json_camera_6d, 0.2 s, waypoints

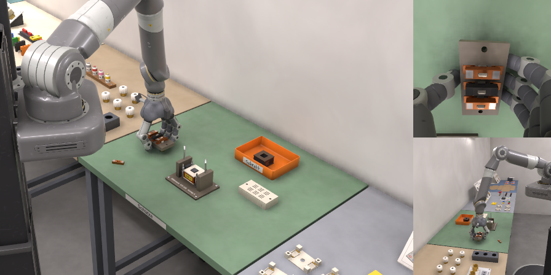R -172 12 2072, -1 84 54, 72 -37 58, 58, tips 0 -42 176, 30 39 178, 0 39 179, -30 39 178. Base. Camera 1123, 4 -85 -52
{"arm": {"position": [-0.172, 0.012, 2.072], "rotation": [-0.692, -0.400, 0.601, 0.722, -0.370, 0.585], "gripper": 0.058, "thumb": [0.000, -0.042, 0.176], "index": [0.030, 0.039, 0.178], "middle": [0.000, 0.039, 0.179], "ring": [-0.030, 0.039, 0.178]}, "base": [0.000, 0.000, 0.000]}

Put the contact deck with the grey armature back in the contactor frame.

{"arm": {"position": [-0.172, 0.012, 2.073], "rotation": [-0.692, -0.401, 0.600, 0.722, -0.372, 0.584], "gripper": 0.044, "thumb": [0.000, -0.038, 0.176], "index": [0.030, 0.032, 0.178], "middle": [0.000, 0.031, 0.179], "ring": [-0.030, 0.032, 0.178]}, "base": [0.000, 0.000, 0.000]}
